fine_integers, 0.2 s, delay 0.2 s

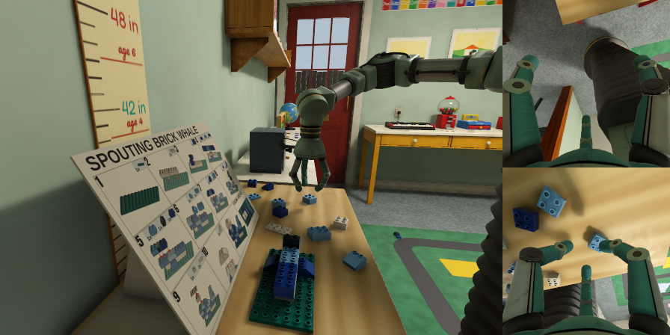R 495 -416 65, 0 0 -100, -86 -51 0, 46, tips 0 -31 146, 27 15 146, -27 16 146. L 344 111 325, 0 0 -100, 10 -100 0, 142, tips 0 82 147, 71 -41 147, -71 -41 147. Base. Camera 676 350 334, -1 -96 -27, -100 1 0
49489,-41555,6465,-27264,15590,46,4594,0,-3106,14649,2651,1549,14643,-2686,1575,14623,34443,11069,32545,31377,1542,-19,14210,0,8201,14657,7111,-4103,14653,-7107,-4103,14654,0,0,0

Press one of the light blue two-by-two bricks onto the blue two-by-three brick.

49031,-42947,5184,-27582,15043,-43,4609,0,-3116,14648,2657,1560,14637,-2693,1587,14617,34468,11123,32532,31374,1544,-24,14210,0,8202,14656,7111,-4103,14652,-7110,-4105,14652,-5,-7,3
